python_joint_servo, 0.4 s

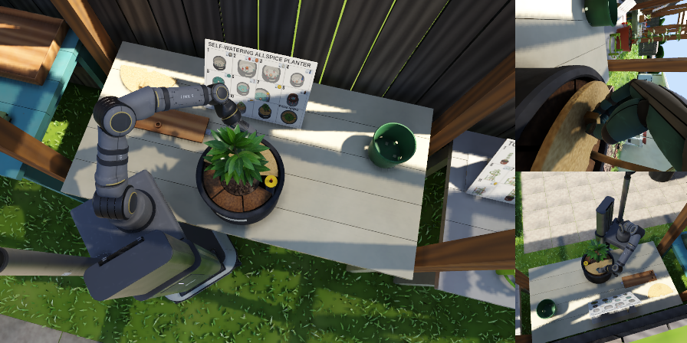R joints 37 42 -47 95 -23 58 55, 45 -431 237, -44 39 -81, -65 -76 -1, 7, tips 13 28 104, 18 48 105, 4 48 105. Torso joints 576. Base. Camera -341 -247 1395, 24 -14 -96, -52 -85 0
arm.servo_j([0.649, 0.738, -0.822, 1.655, -0.407, 1.017, 0.963])
arm.gripper.move(0.007)
arm.move_thumb(0.013, 0.028, 0.104)
arm.move_index(0.018, 0.048, 0.105)
arm.move_middle(0.004, 0.048, 0.105)
torso.move(0.576)
base.move(0.000, 0.000, 0.000)

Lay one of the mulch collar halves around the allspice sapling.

arm.servo_j([0.674, 0.798, -0.798, 1.623, -0.390, 1.024, 0.962])
arm.gripper.move(0.000)
arm.move_thumb(0.014, 0.041, 0.100)
arm.move_index(0.018, 0.041, 0.102)
arm.move_middle(0.004, 0.043, 0.103)
